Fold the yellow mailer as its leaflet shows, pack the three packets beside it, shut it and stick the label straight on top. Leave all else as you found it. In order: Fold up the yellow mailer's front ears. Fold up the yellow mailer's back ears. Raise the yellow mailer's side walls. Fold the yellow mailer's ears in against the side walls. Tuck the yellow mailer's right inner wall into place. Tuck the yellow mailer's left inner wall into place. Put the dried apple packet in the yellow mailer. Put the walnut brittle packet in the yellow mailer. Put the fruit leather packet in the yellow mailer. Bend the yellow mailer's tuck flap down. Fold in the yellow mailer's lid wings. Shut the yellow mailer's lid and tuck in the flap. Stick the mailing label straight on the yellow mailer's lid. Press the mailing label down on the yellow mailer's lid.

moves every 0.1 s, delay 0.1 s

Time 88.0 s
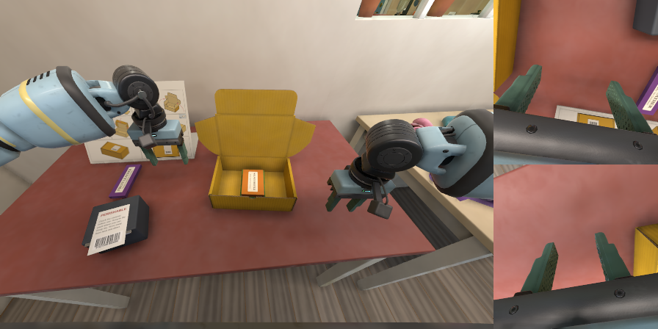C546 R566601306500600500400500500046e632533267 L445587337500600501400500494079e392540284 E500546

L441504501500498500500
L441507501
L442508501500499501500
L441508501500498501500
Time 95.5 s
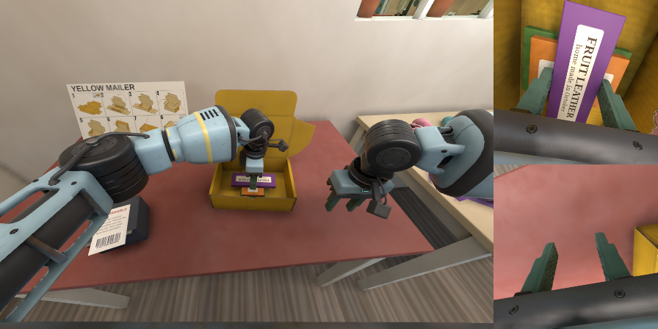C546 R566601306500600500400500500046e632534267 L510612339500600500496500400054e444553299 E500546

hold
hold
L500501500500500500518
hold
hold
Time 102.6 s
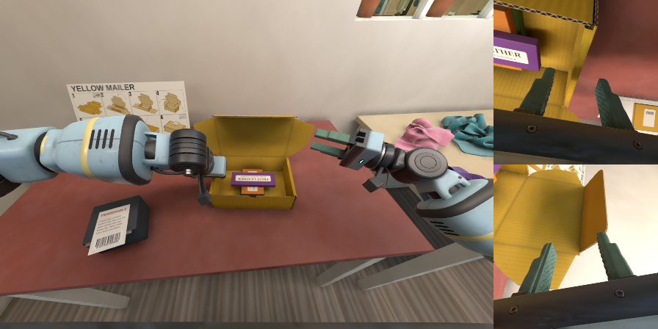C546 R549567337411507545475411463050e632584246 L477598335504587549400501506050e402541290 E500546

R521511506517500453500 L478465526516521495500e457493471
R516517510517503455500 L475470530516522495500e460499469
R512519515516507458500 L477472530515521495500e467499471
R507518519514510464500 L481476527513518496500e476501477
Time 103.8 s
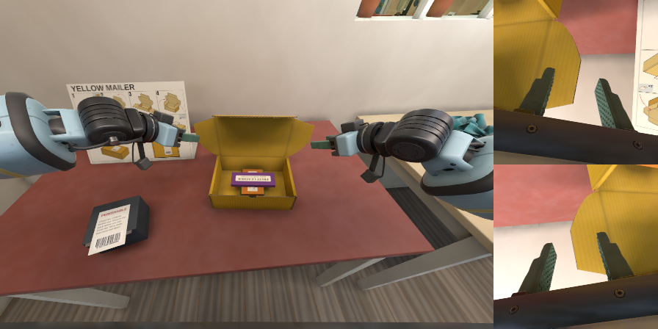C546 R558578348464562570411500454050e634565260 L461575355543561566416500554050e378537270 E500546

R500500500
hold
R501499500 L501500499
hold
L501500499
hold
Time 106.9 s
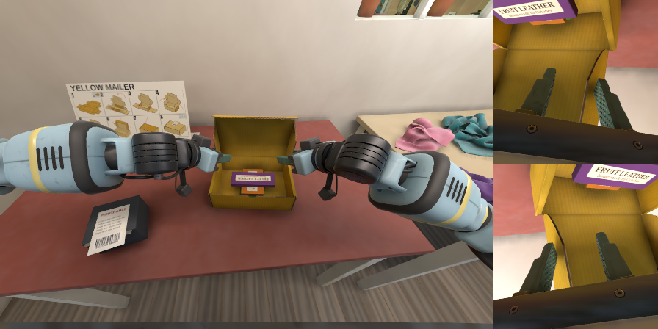C546 R535586338462562569412500452048e622575269 L484584341541562567415500552048e388543281 E500546

R523478507474522512500e495481516 L476479509474477489500
R523472520467528516500e485476527 L477473521467471486500
R523470521464530517500 L478471522464469485500
R521470519464531517500 L480470520463469485500
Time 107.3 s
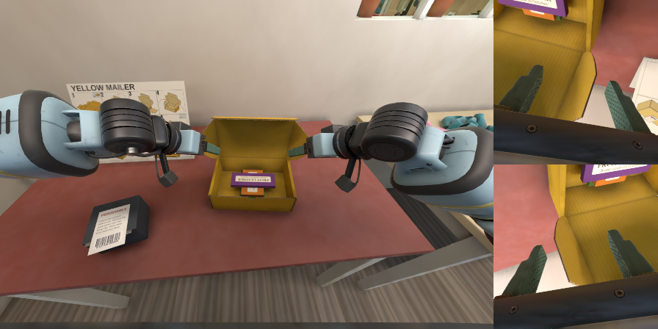C546 R545578338469577557405475482076e623568272 L473576341533576555406525522076e385537278 E500546

R519473518464530517500 L482474519463469484500
R512484520464530517500 L489485520464469484500
R504497522464530517500e475485520 L496498521464469485500
R498510523465530516500e477485517 L503510522465469485500
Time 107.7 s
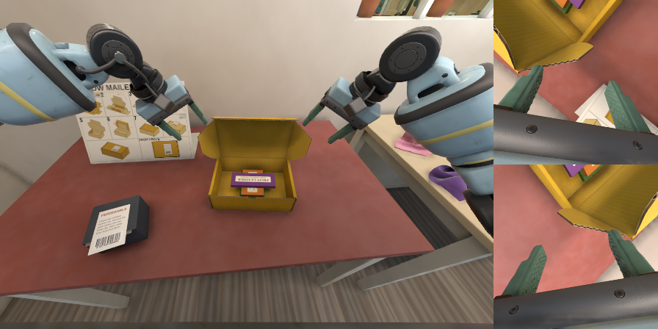C546 R553567347466591524420459544076e612559283 L466565350534591523419541459076e393532284 E500546

R495516524467530515500e475492515 L507516523467470486500
R495513517477521511500e480498511 L506513516477479490500
R497507507490509505500 L503507507490491495500
hold
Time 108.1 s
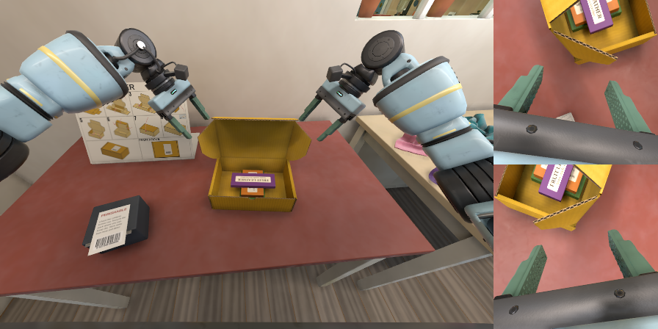C546 R551573355451587498454476586076e602555290 L468570358548587496451524416076e407535292 E500546

hold
hold
hold
L499500501
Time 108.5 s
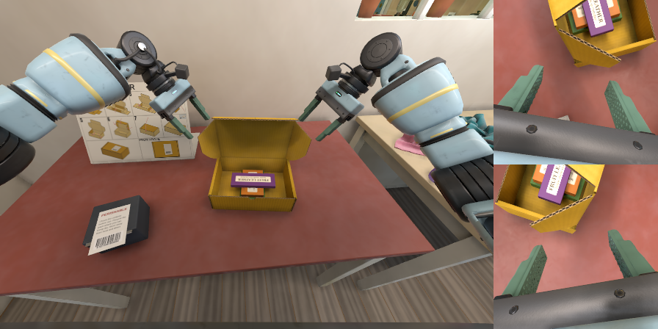C546 R551573356450587498456477587076e602556290 L468571358550587496453523415076e407536292 E500546

R501500501 L499500501
L499500501
R500500501 L500500501
hold
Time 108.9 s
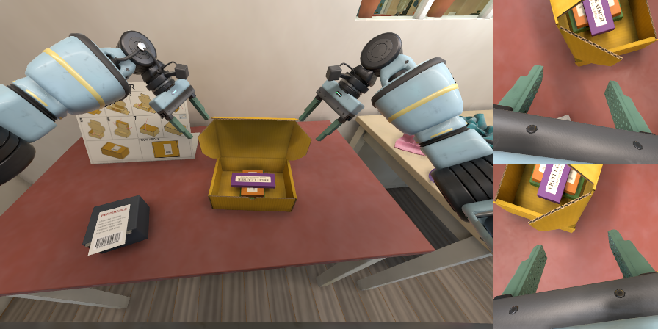C546 R551573356450587498456477587076e602555290 L468571359550587496453523415076e407536292 E500546

hold
R483510493502501500500 L518509495502501500497
R467519488504502500488 L535518490504502500500
R466517489503502500500 L536517490503502500491
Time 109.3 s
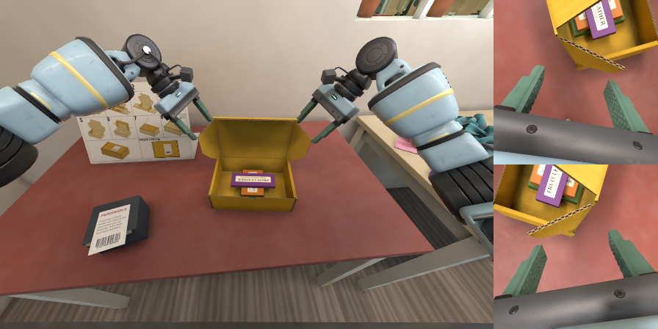C546 R548574355450587499456476587076e602557290 L471572358550587497452524416073e408537292 E500546

R472508493502501500485 L527509493502500500487
R480504494503500500500 L519504493504500500500
R487504492506500500500 L512503491506500500500
R494505489509500500500 L506505488509500499500e483499493
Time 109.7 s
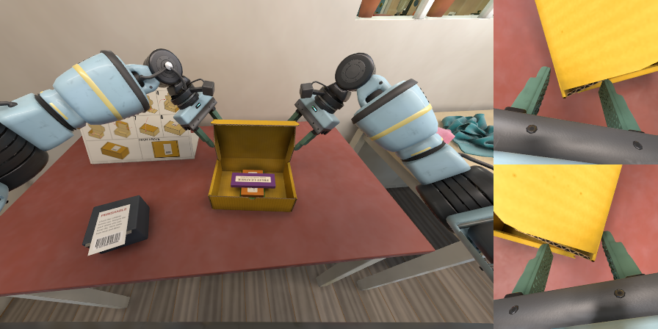C546 R535579351451587505457471586060e600563289 L484577354549587502451529418060e410539293 E500546

R498507485512500499500 L502507485512500499500
R499511481518501499500 L499511481518500499500
R499517478522500499500 L498516478523500499500
R500520479523500499500e531521469 L499517478524500499500
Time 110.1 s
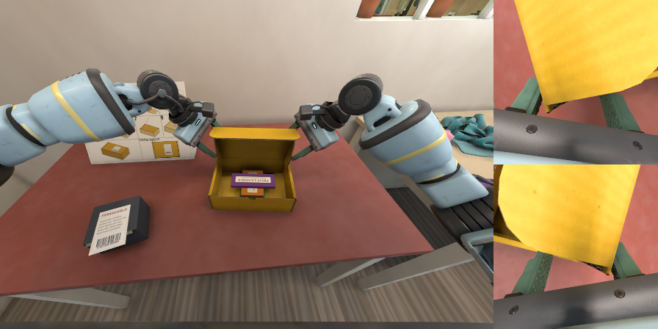C546 R534583344452584525458452577060e608570283 L484582347550584521451547427060e399540288 E500546

R501521481523500499495 L499519481523500499496
R503521485521500499500 L498519485521500498500
R504521489518500499500 L497516490518501498500
R505519493514500499500 L496516493514501499500
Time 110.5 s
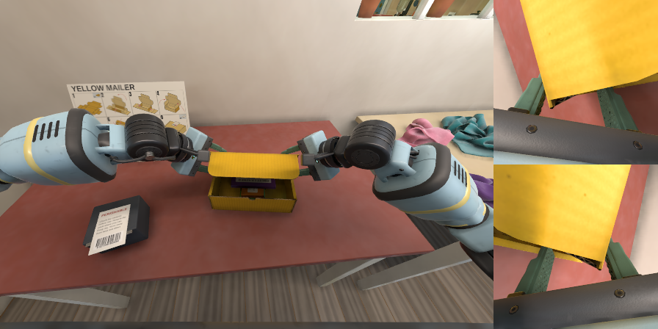C546 R535591336452571552457430557056e620578269 L483589340551571548453570446056e387545280 E500546

R506516495510500499500 L495513495511500500500e491511491
R505510498505500499500 L497507498e494504495
R502505500 L499502500
L500500501500500500500
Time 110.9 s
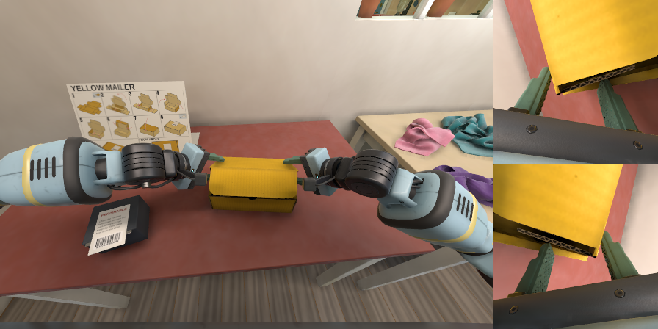C546 R536595334452564560457423547056e624583261 L482593338551565556453576456056e383549276 E500546

hold
R501502501499500500504 L499497499500500500540
R501504502500500499500 L493481491496497501540
R502505504501500499500 L488463482491492503540
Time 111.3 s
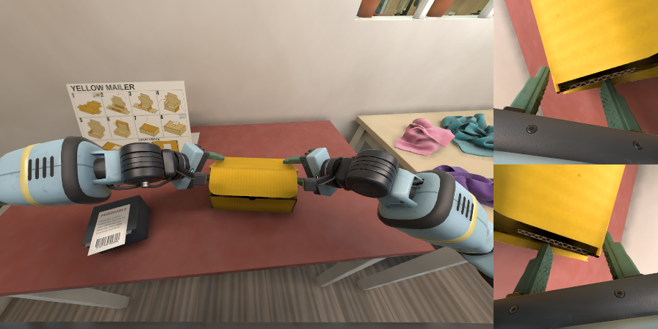C546 R536595334452564560456423547060e624582261 L481592337551565556452576455069e383549276 E500546

L494457479481482507528
L506460479471474511500e537452530
L521472480466471513500
L533485480465470514500
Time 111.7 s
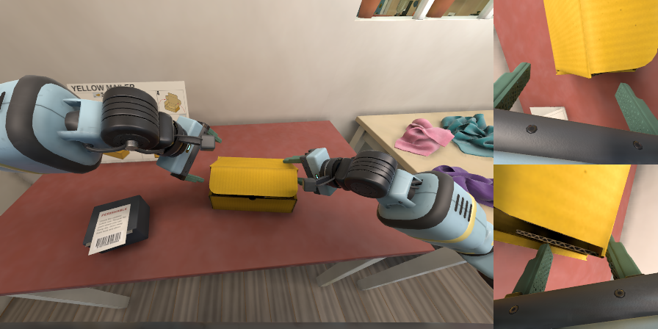C546 R537596335452563561456423546060e625583261 L481575328528586543463551422104e388535281 E500546

L543504484467472513500
L547518489472475512476
L533529497482484508500
L512529505495494502477
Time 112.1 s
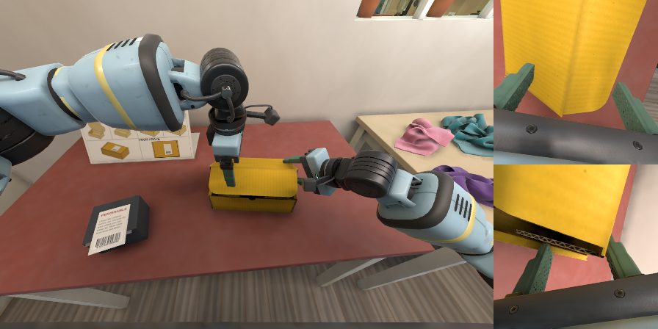C546 R536596335452563561456423546059e624583261 L498578322500600505494505400088e421527296 E500546

R501504501500501499500 L500522507507499499500
L498513506515501499493e492497498
L500511505524501499500
L500513506532500499489
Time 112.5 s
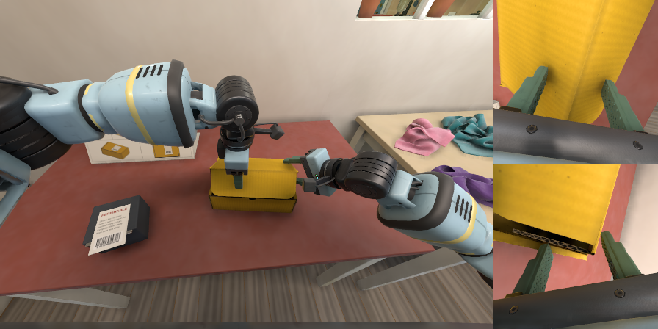C546 R537596335453563562456423546059e624583261 L499587324500598518496518402066e425530297 E500546

L500513507536500499500
L500510508535501499500
L501505506524501498500
hold
